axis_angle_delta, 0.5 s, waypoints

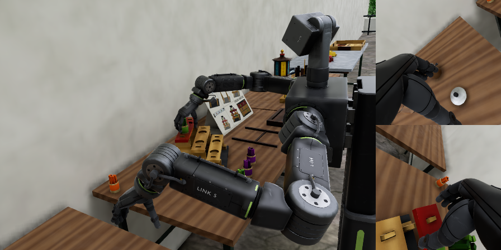R 568 -77 226, 9 -4 -100, 59 81 2, 63, tips 12 1 105, 18 77 106, 3 76 105, -10 77 102, -23 76 91. L 400 551 250, 0 0 -100, -100 0 0, 81, tips 13 10 103, 18 -89 104, 3 -90 105, -11 -90 102, -24 -88 86. Base. Camera -9 1044 728, 43 -83 -36, -90 -42 -9

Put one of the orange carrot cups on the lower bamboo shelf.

right position: -13.3 13.2 -8.8; rotation: -0.23 -0.45 0.86 29.7; gripper: 6.2; thumb: 0.0 0.1 0.0; index: 0.0 0.1 0.0; middle: 0.0 0.0 0.0; ring: 0.0 0.0 0.0; little: 0.0 0.2 0.0
left position: 0.0 0.0 0.0; rotation: 0.78 -0.63 -0.01 0.1
base: 0.0 0.0 0.0
